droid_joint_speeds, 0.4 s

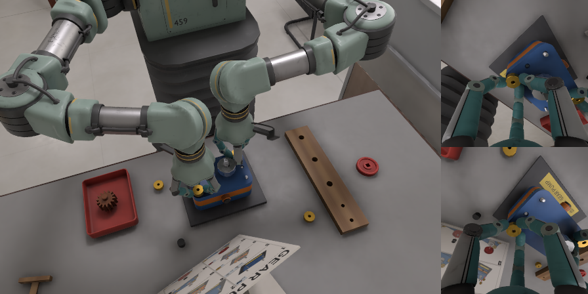R joints 91 31 -98 104 -122 100 122, 482 -125 91, 0 0 -100, -19 98 0, 19, tips 0 -19 145, 16 3 145, -6 16 144. L joints 91 13 -98 108 -122 99 52, 416 -9 91, 0 0 -100, 98 -20 0, 17, tips 0 16 144, 10 -17 144, -14 2 143. Torso joints 322. Base. Camera 864 -162 763, -57 15 -80, 31 95 -5

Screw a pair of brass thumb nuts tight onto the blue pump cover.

[0.11, -0.01, -0.16, -0.01, 0.16, -0.18, -1.22, 0.84, 0.000, -0.024, 0.008, 0.030, 0.017, 0.015, -0.026, 0.027, 0.013, 0.00, 0.00, 0.00, 0.00, 0.00, 0.00, 0.00, 0.98, 0.000, 0.000, 0.003, 0.000, 0.000, 0.000, 0.000, 0.000, 0.000, 0.000, 0.000, 0.000, 0.000]
